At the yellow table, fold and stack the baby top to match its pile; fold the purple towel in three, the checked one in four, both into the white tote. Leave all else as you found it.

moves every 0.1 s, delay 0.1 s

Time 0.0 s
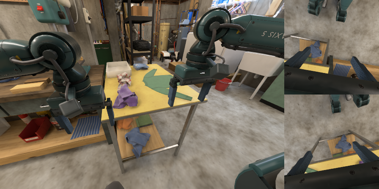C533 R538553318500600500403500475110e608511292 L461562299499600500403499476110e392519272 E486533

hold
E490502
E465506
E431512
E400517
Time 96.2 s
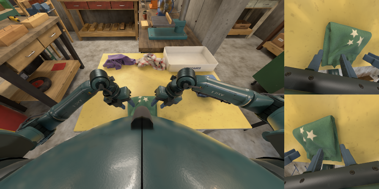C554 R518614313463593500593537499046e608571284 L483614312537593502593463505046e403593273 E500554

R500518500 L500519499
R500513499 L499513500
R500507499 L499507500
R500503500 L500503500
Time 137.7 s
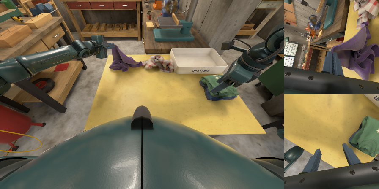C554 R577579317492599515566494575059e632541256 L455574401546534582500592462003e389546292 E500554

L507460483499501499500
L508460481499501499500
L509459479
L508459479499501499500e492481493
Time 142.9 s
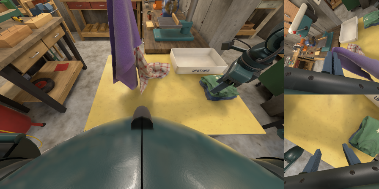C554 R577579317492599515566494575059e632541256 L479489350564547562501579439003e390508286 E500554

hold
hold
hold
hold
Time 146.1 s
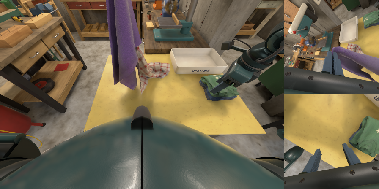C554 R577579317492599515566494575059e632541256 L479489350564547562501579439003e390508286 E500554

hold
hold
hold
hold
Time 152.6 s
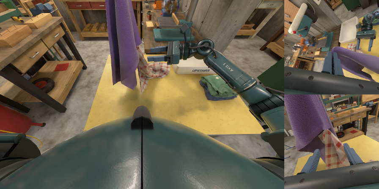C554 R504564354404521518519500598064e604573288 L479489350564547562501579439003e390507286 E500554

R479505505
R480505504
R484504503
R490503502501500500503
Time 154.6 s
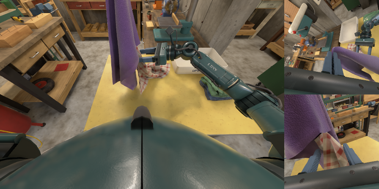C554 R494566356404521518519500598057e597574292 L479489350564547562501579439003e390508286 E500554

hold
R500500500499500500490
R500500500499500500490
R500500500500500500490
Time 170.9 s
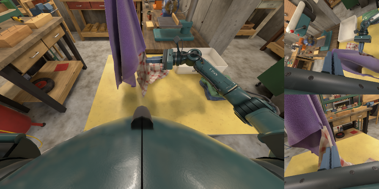C554 R504576361403518518518500598002e598579288 L480491350563549561500578437003e391507287 E500554

hold
hold
hold
hold
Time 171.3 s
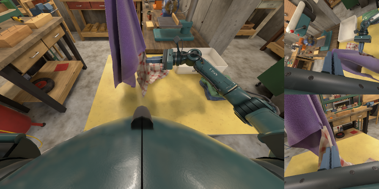C554 R504576361403518518518500598002e598579288 L480491350563549561500578437003e391507287 E500554

hold
hold
hold
hold
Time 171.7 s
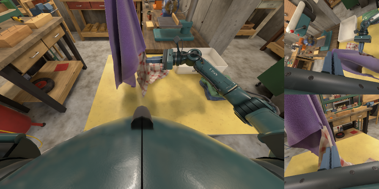C554 R504576361403518518518500598002e598579288 L480491350563549561500578437003e391507287 E500554

hold
hold
hold
hold
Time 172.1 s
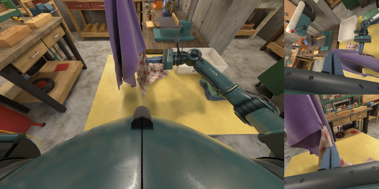C554 R504576361403518518518500598002e598579288 L480491350563549561500578437003e391507287 E500554

hold
hold
hold
hold
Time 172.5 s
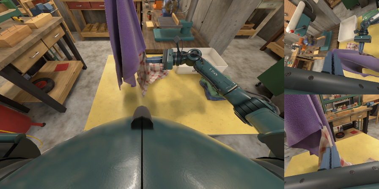C554 R504576361403518518518500598002e598579288 L480491350563549561500578437003e391507287 E500554

hold
hold
hold
hold
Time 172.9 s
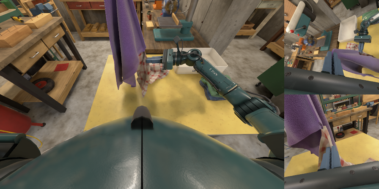C554 R504576361403518518518500598002e598579288 L480491350563549561500578437003e391507287 E500554

hold
hold
hold
R501505500
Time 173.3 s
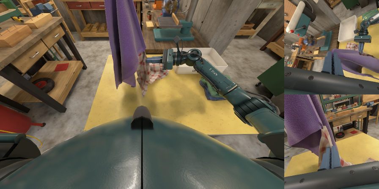C554 R504576361403518518518500598002e598579288 L480491350563549561500578437003e391507287 E500554

R499501499
R497494498
R494488498
R493484498
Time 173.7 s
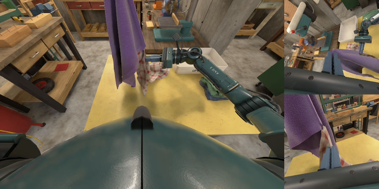C554 R503573360404519518518500598002e598578289 L480490350563548561501578438003e390507287 E500554

R492482497
R492479497
R492479497
R493483497
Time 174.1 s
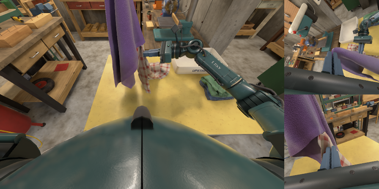C554 R499564359404521518519500598002e598574291 L479489349564547561502579439003e390507286 E500554

R495489498
R498495499
hold
R500499500
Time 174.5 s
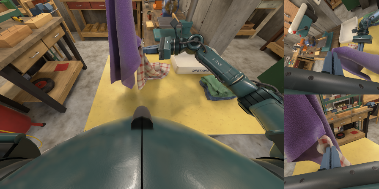C554 R498561358404521518519500598002e598571293 L479489349564547561501579438003e390507286 E500554

hold
hold
hold
hold
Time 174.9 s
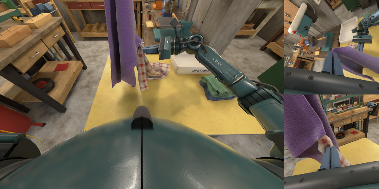C554 R498561358404521518519500598002e598571293 L479489349564547561501579438003e390507286 E500554

hold
hold
hold
hold
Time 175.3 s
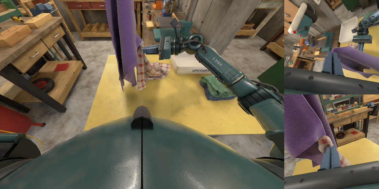C554 R498561358404521518519500598002e598571293 L479489349564547561501579438003e390507286 E500554

hold
hold
hold
hold
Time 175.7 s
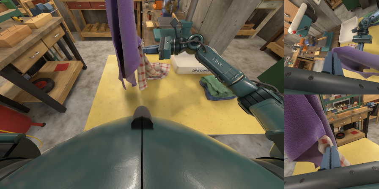C554 R498561358404521518519500598002e598571293 L479489349564547561501579438003e390507286 E500554

hold
hold
hold
hold
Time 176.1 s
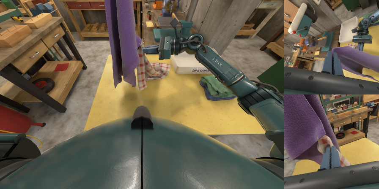C554 R498561358404521518519500598002e598571293 L479489349564547561501579438003e390507286 E500554

hold
hold
hold
hold
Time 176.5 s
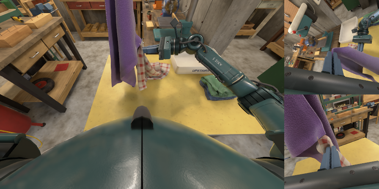C554 R498561358404521518519500598002e598571293 L479489349564547561501579438003e390507286 E500554

hold
hold
hold
hold
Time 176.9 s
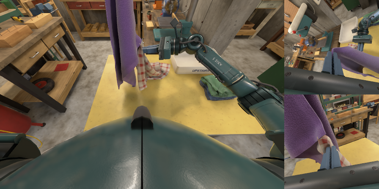C554 R498561358404521518519500598002e598571293 L479489349564547561501579438003e390507286 E500554

hold
hold
hold
hold
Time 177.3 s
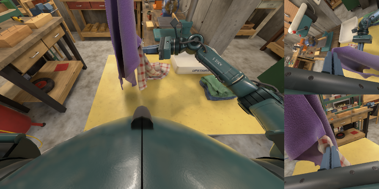C554 R498561358404521518519500598002e598571293 L479489349564547561501579438003e390507286 E500554

hold
hold
hold
hold
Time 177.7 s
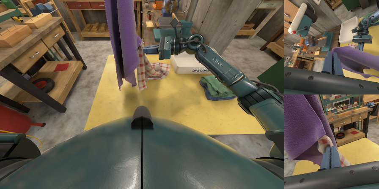C554 R498561358404521518519500598002e598571293 L479489349564547561501579438003e390507286 E500554

hold
hold
hold
hold
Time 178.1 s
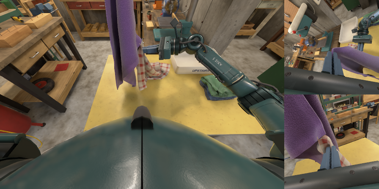C554 R498561358404521518519500598002e598571293 L479489349564547561501579438003e390507286 E500554

hold
hold
hold
hold
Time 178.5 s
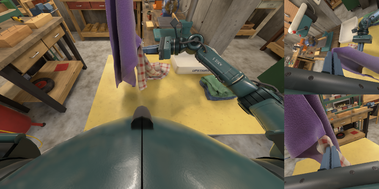C554 R498561358404521518519500598002e598571293 L479489349564547561501579438003e390507286 E500554

hold
hold
hold
hold
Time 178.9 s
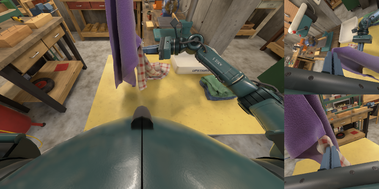C554 R498561358404521518519500598002e598571293 L479489349564547561501579438003e390507286 E500554

hold
hold
hold
hold
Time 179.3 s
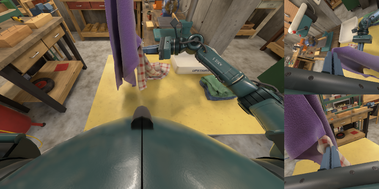C554 R498561358404521518519500598002e598571293 L479489349564547561501579438003e390507286 E500554

hold
hold
hold
hold
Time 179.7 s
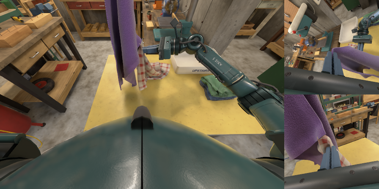C554 R498561358404521518519500598002e598571293 L479489349564547561501579438003e390507286 E500554

hold
hold
hold
R503488503
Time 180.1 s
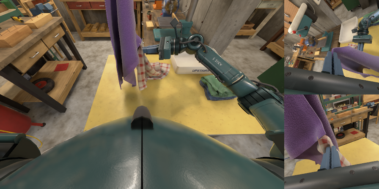C554 R498561358404521518519500598002e598571293 L479489349564547561501579438003e390507286 E500554

R505475505
R506471506
R505473506
R503484504
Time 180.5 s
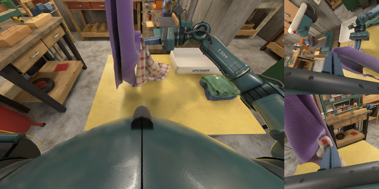C554 R500551360404521518519500598002e598567295 L479489349564547561501579438003e390507286 E500554

R503504501
R509561500
R515606500
R512583499
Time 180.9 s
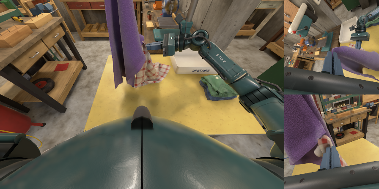C554 R504572361404520518519500598002e598576290 L479489349563547561501579438003e390507286 E500554

hold
R499502499
R497491498
R498493499
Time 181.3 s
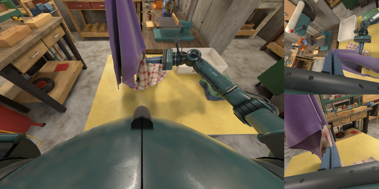C554 R503575360403518518518500598002e597579288 L480491350563549561500578437003e391507287 E500554

R500499499
R501502500
hold
hold
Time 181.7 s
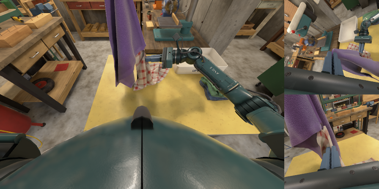C554 R503573360404519518518500598002e598578289 L479490350563548561501578438003e390507286 E500554

hold
hold
hold
hold
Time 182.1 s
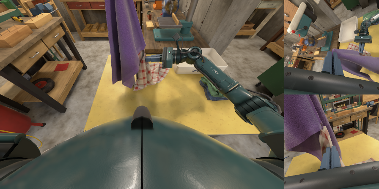C554 R503573360404519518518500598002e598578289 L479490350563548561501578438003e390507286 E500554

hold
hold
hold
hold
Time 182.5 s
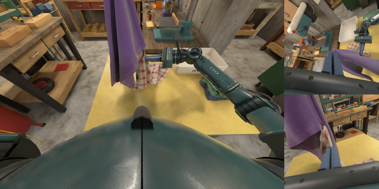C554 R503573360404519518518500598002e598578289 L479490350563548561501578438003e390507286 E500554

hold
hold
hold
hold
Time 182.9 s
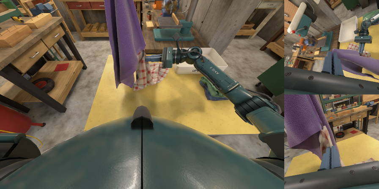C554 R503573360404519518518500598002e598578289 L479490350563548561501578438003e390507286 E500554

hold
hold
hold
hold
